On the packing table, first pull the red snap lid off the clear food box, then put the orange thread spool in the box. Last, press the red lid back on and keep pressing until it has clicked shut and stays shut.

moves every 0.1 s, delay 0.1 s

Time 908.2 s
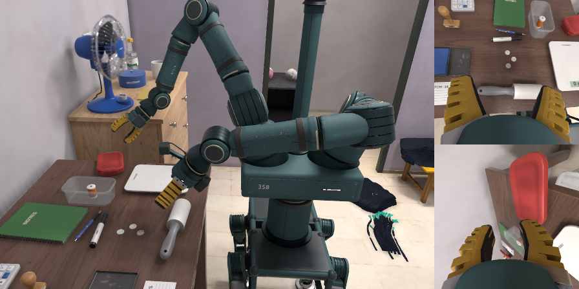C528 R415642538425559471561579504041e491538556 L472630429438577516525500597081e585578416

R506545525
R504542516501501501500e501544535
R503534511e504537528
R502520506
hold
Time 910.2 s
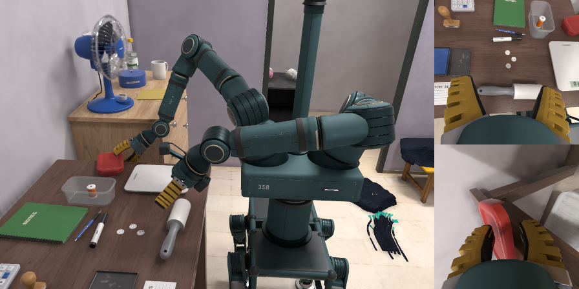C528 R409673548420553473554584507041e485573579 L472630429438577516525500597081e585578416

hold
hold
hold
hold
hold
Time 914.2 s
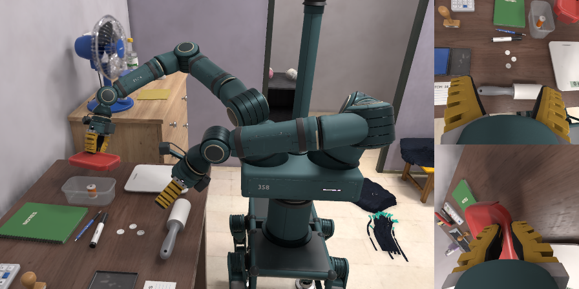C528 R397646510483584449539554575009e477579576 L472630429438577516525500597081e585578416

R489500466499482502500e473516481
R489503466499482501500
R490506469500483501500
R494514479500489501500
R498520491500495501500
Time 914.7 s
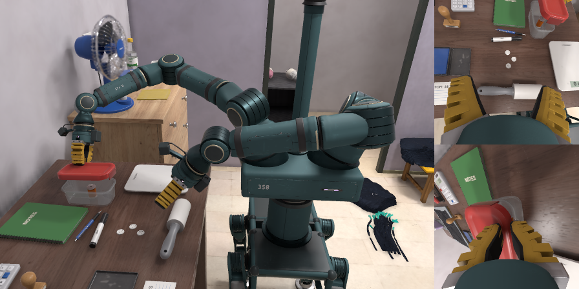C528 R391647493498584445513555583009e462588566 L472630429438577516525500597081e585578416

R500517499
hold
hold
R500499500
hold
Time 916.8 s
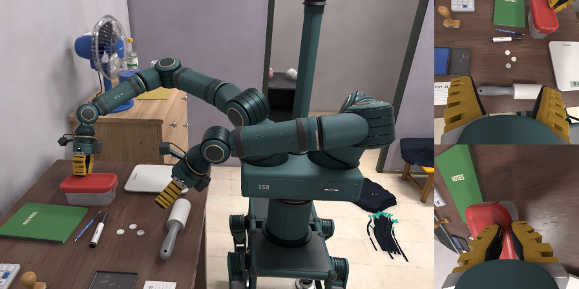C528 R391656492495587451510549587009e460590563 L472630429438577516525500597081e585578416

R500500500502500501500
hold
hold
R500500501
hold
hold
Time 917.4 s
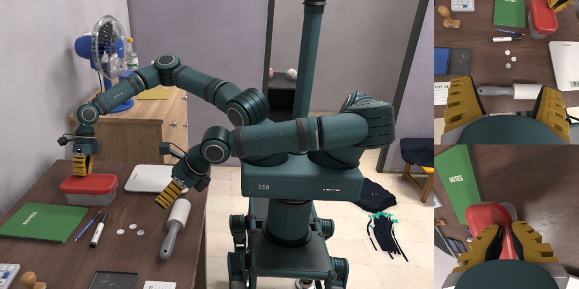C528 R391656492494589454509546588009e459588562 L472630429438577516525500597081e585578416

R500500500500500500524
hold
hold
hold
hold
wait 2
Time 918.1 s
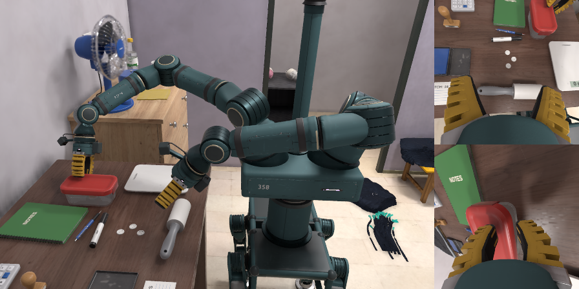C528 R391656492494589454509546588032e459588562 L472630429438577516525500597081e585578416

hold
R500489501
R500477503
R500471504e506482501
R501476503
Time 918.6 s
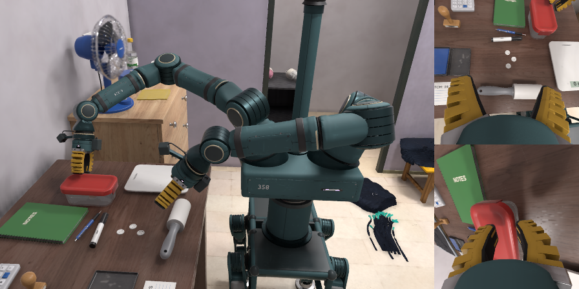C528 R391651492494589454509546588031e460586563 L472630429438577516525500597081e585578416

R500485501
hold
hold
hold
R505501492499500500468
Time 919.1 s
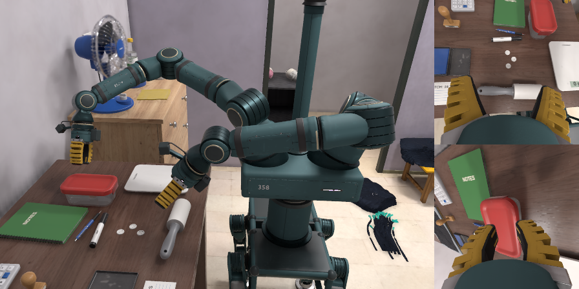C528 R391645493494589454509546588031e462582563 L472630429438577516525500597081e585578416

R510502484499501500500
R513502479499501499500
R513502479498501499500
R513503480
R513504481498501500500e498494495
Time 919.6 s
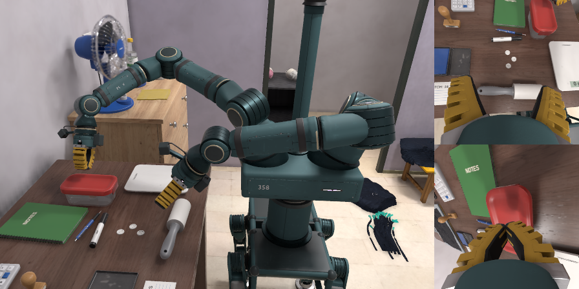C528 R396646485494588452510548587000e461581562 L472630429438577516525500597081e585578416

R511507482
R509511485499501500500
R505516492
R502518498
R500516500
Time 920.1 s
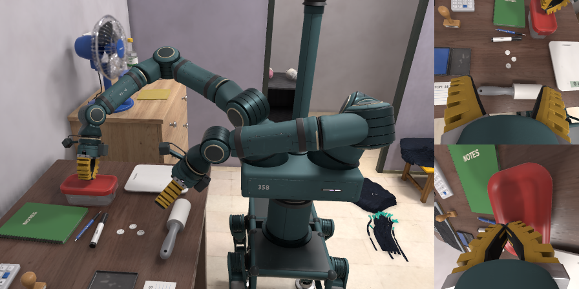C528 R401650478493587451511550586000e459580560 L472630429438577516525500597081e585578416

R500512500
R500513500
R500515501
R500514501
hold
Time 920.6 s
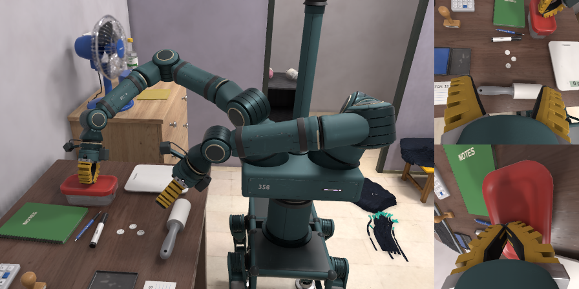C528 R401654477492587451511550586000e458583559 L472629429438576516525500597081e585578416

hold
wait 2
R500511501
R500499501
R500486501e504492502
R500475501e505488502
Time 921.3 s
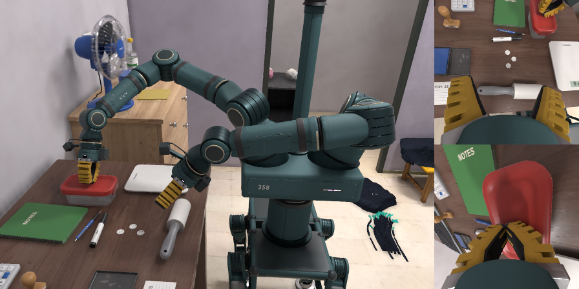C528 R401653478493587451511549586000e458582559 L472630429438577516525500597081e585578416

R500470500e506484501
R500482500
hold
R500500500
hold
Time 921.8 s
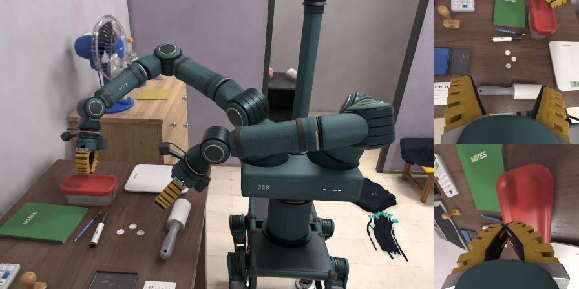C528 R401644478493587451512550586000e460577560 L472630429438577516525500597081e585578416

R500499502499500500540
R503499510494499500540
R506499520489498501540
R508499527486498501540
R508500528485498501540
R509506528484498501531e527539532
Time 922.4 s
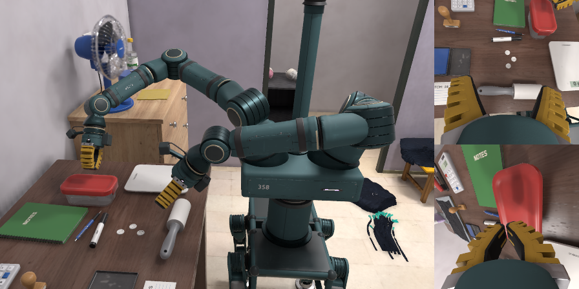C528 R403644484493580440509560579011e467585569 L472630429438577516525500597081e585578416

R509513528485498501500e526543527
R507517524487499501500
R505516517490499501500
R503511509
hold
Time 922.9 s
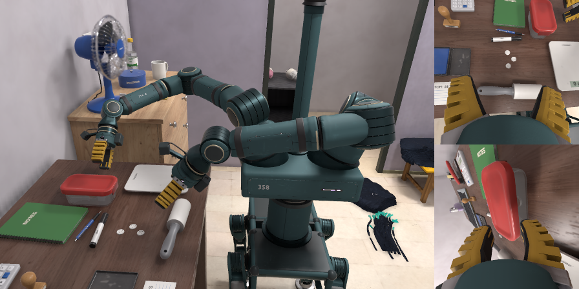C528 R407649497493563423506578563043e479605582 L472630429438577516525500597081e585578416

hold
hold
R499508494
R499515488
R499517486
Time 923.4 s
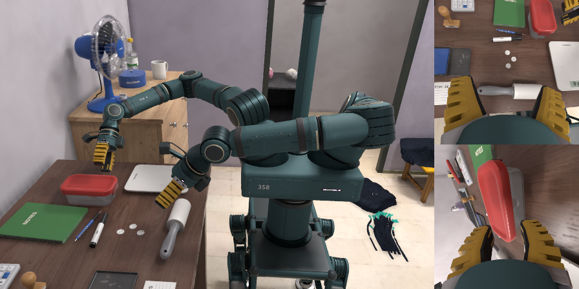C528 R407653496493562422505578562043e480608582 L472630429438577516525500597081e585578416

R499514487e490500493
R500511489e491493494
R500508490e493493495
R500504494e496498497
Re497499498
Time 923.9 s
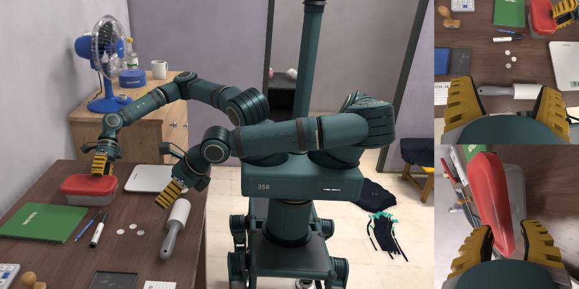C528 R407658490493562422505578562043e475608579 L472629429438577516525500597081e585577416

hold
hold
R500499501499500500500
hold
R500500500500500500460
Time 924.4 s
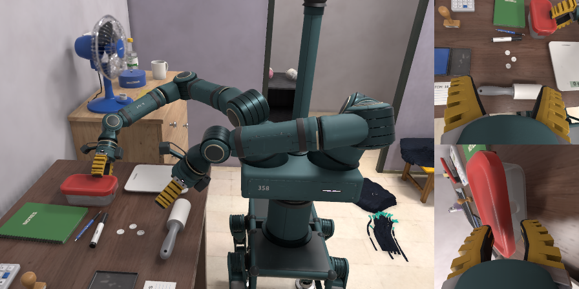C528 R407659490494562422505579562043e475608579 L472629429438577516525500597081e585578416

R500500499500500500460
R500500500500500500460
hold
hold
R500500500500500500472
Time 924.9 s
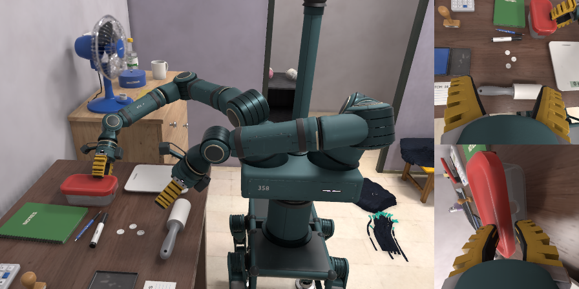C528 R407659490494562422505579562019e475608579 L472630429438577516525500597081e585578416

hold
hold
hold
hold
R500501499506500500500
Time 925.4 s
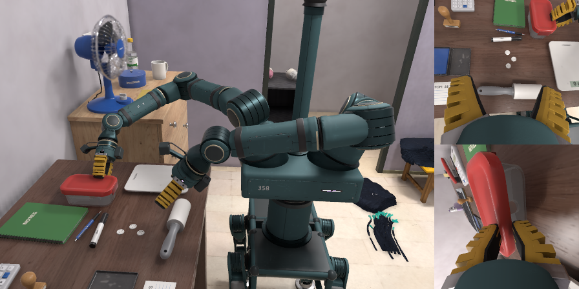C528 R407658490493562422505579562017e475608579 L472630429438577516525500597081e585578416

R500500500511500499500
R500499500515500499500
R500499501515500499500e487461486
R500498501516500499500
R500498501516500499500
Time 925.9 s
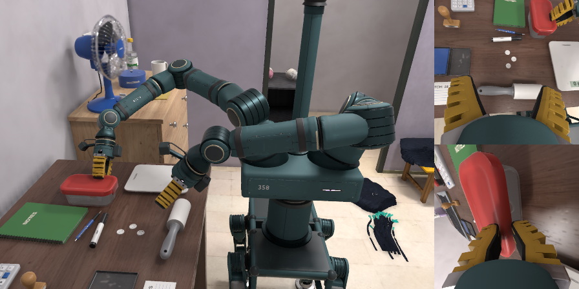C528 R407658490495577436507564576015e471595575 L472629429438577516525500597081e585578416

R500498500516500499500
R500497500514500499500e490467478
R500490500510499500500
R500484500
R500486499501500500500
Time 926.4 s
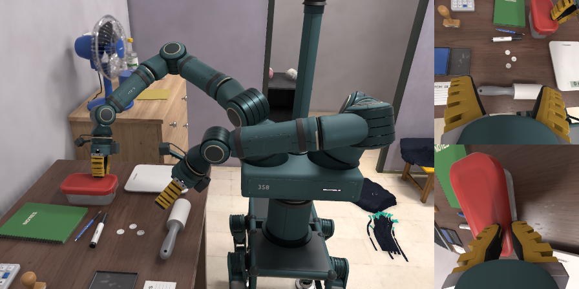C528 R407655491496589455507545589009e465577565 L472630429438577516525500597081e585578416

R500493500
hold
R500500500499500500500
R500500500
hold
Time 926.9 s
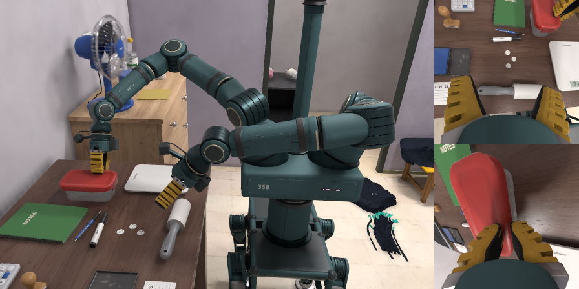C528 R407652490497589455508545589009e466575565 L472630429438577516525500597081e585578416

hold
R497500503500507500500
R495500506500514501500
R493500507499518501500
R493500507499519501500e504480493
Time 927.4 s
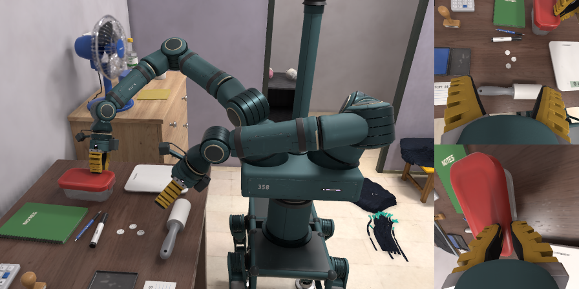C528 R405652492490589456518545587009e467573565 L472630429438577516525500597081e585578416

R492500507499520500500
R493499508500520500500
R493500508500520500500
R492500508500520501500
R492500507500520501500
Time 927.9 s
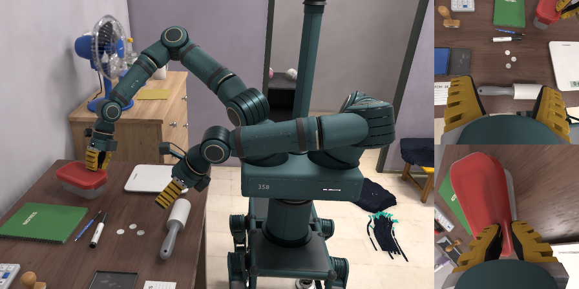C528 R402653496475589462548546575009e468563560 L472630429438577516525500597081e585578416

R493500507500519501500e499473472
R493500507500520501500e498473467
R493500507499520500500e497475464
R493500508499520500500e496477461
R492500508500520501500e496479459
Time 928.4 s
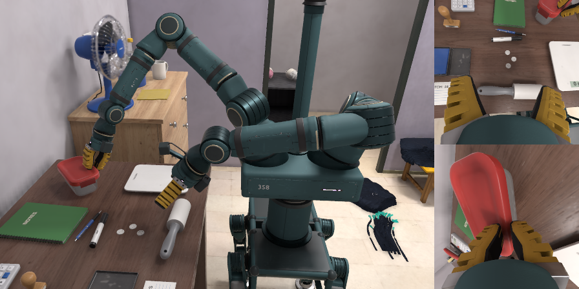C528 R398653500463589472571546553009e467550545 L472630429438577516525500597081e585578416

R492500508500520501500e496482456
R493499507500519501500e496485456
R494498506500515501500e498490468
R496499504500511500500e499495480
R497500504501509500500e499499491
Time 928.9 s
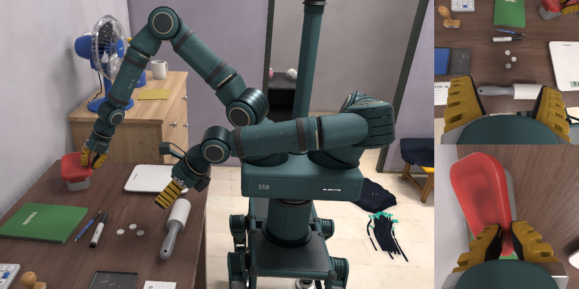C528 R394653503455588485583547529009e464542526 L472630429438577516525500597081e585577416

R497500503501508500500e499500497
R496499504500510501500
R494499506499514501500e498503502
R493500507500518501500e498506510
R492501508500520501500e496509516
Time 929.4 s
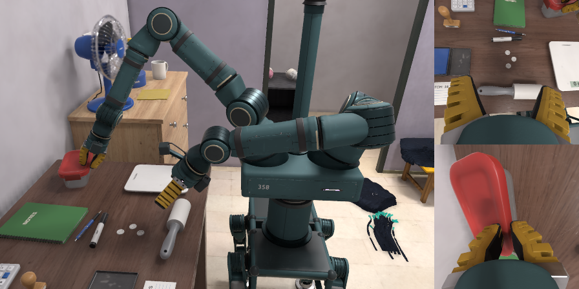C528 R392653505453588494587547513009e463542523 L472630429438577516525500597081e585578416

R493502507500519501500e495511517
R495507505500512500500e493514517
R498512503500506500500e493516516
R499509501e495511511
R500503499e498504504
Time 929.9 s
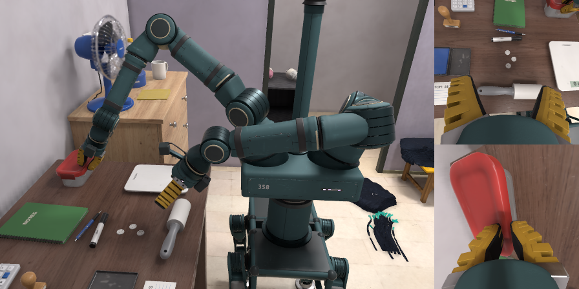C528 R390657508452588504588548493009e461549532 L472630429438577516525500597081e585578416

hold
hold
R500502500500500500534
hold
hold
hold
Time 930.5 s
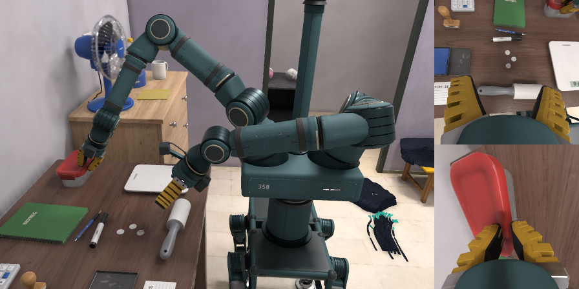C528 R390657508452588505587548493009e460549533 L472630429438577516525500597081e585578416

hold
hold
hold
hold
hold
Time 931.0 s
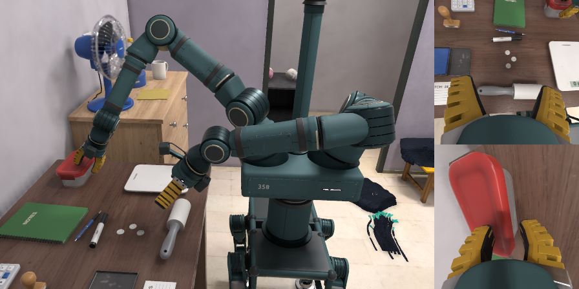C528 R390657508452588504587548493041e460550533 L472630429438577516525500597081e585578416

hold
R502489500500500500538e507493501
R504478500e513487503
R506471500e517483506
R507468499e519480503
R512465499e525473493
